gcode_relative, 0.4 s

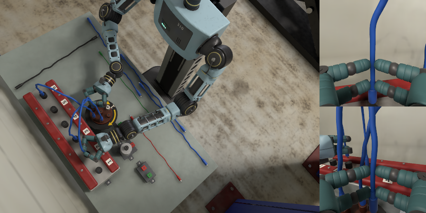R 597 24 185, 94 35 -4, 35 -94 -2, 4, tips 19 -10 109, 19 10 109, -19 10 109, -19 -10 109. L 746 186 207, 98 -17 -3, -17 -98 0, 3, tips 19 9 109, 19 -10 109, -19 -10 110, -19 10 109. Base. Camera 718 386 1263, -33 -14 -93, -76 63 17

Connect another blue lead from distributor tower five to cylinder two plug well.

T1 G91 G1 X1.3 Y-1.6 Z0.1 A0.0 B0.0 C0.0 S0.0
T2 G91 G1 X0.5 Y-0.4 Z1.3 A0.0 B0.0 C0.0 S0.0
